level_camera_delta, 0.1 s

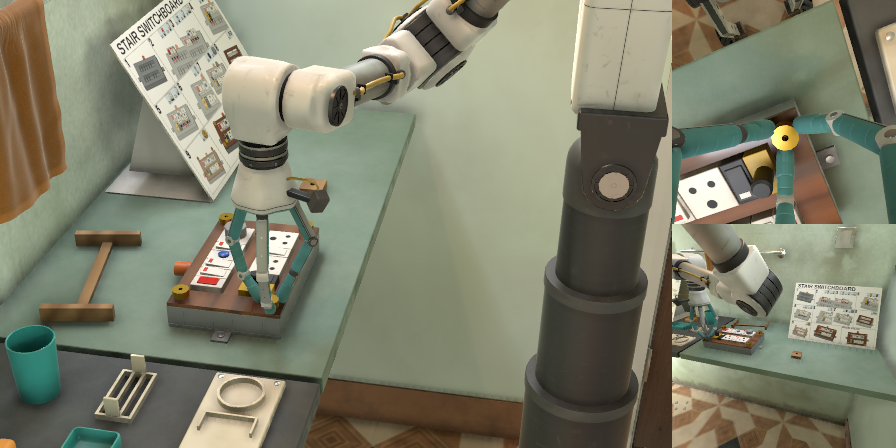R -92 726 1087, 0 100 1, -90 0 -44, 18, tips 0 -15 198, 16 6 199, -12 8 199. Base. Camera 779, 0 49 87, 100 1 0

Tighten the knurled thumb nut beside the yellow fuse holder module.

R500499500500500500503t500498500i501501500m498501500 B500500500
